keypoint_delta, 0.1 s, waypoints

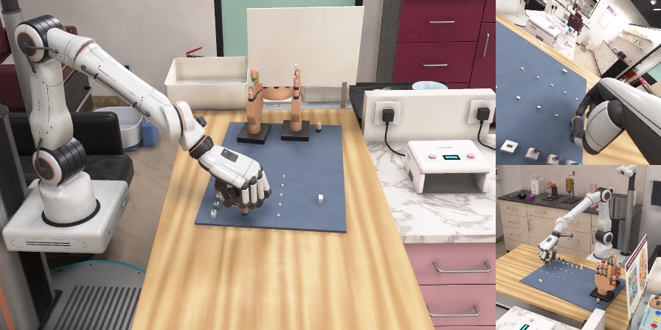R -22 792 1144, 11 99 -3, 96 -11 -26, 0, tips 25 52 154, 26 79 156, 9 62 103, -14 57 91, -30 56 83. Base. Camera 823, -1 50 87, 100 2 0

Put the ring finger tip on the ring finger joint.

R500496500495500502504499500t501510495i501490495m500500494r500500495l501501495 B499500500
